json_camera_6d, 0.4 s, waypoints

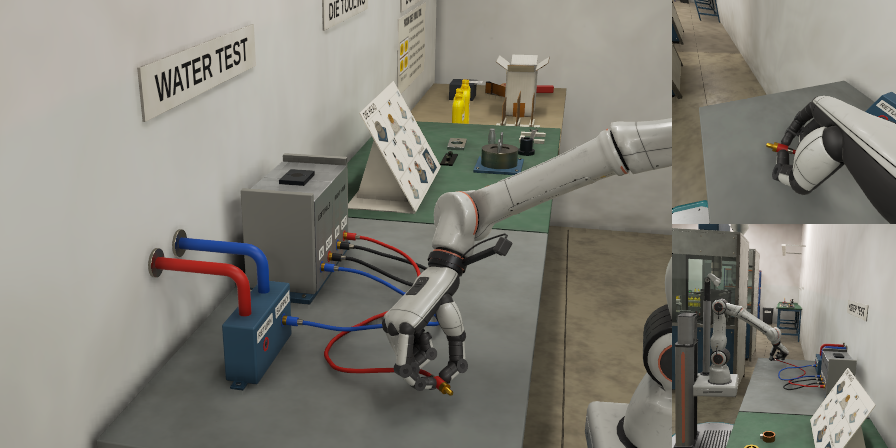R 165 264 1381, 22 97 2, -88 21 -43, 0, tips 24 51 154, 26 82 156, 9 64 89, -15 60 80, -31 59 72. Base. Camera 777, -2 -94 -35
{"arm": {"position": [0.165, 0.264, 1.381], "rotation": [0.428, -0.075, -0.900, -0.876, 0.209, -0.434], "gripper": 0.000, "thumb": [0.024, 0.051, 0.154], "index": [0.026, 0.082, 0.156], "middle": [0.009, 0.064, 0.089], "ring": [-0.015, 0.060, 0.080], "little": [-0.031, 0.059, 0.072]}, "base": [0.000, 0.000, 0.000]}

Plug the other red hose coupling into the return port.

{"arm": {"position": [0.156, 0.267, 1.370], "rotation": [0.169, 0.065, -0.984, -0.981, 0.112, -0.161], "gripper": 0.000, "thumb": [0.027, 0.066, 0.147], "index": [0.029, 0.068, 0.148], "middle": [0.009, 0.064, 0.089], "ring": [-0.015, 0.061, 0.080], "little": [-0.031, 0.059, 0.072]}, "base": [0.000, 0.000, 0.000]}
